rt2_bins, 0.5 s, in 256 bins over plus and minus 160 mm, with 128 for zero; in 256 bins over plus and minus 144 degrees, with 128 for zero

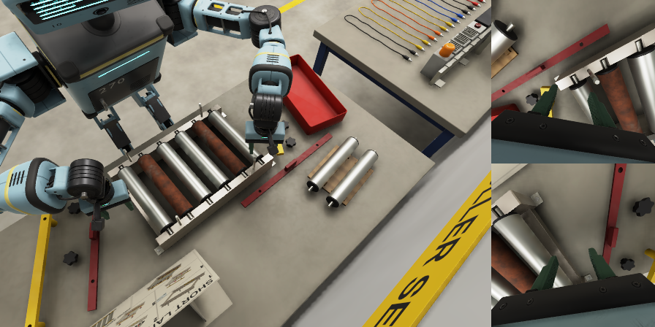R 477 -264 908, 0 0 -100, -30 -95 0, 58. L 604 182 924, 1 1 -100, -68 -73 -1, 58. Base. Camera 920 -201 1716, -35 34 -87, 66 75 3

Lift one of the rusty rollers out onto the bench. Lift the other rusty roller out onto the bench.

0 162 215 140 128 128 139 120 80 71 129 128 128 161 120 128 128 128
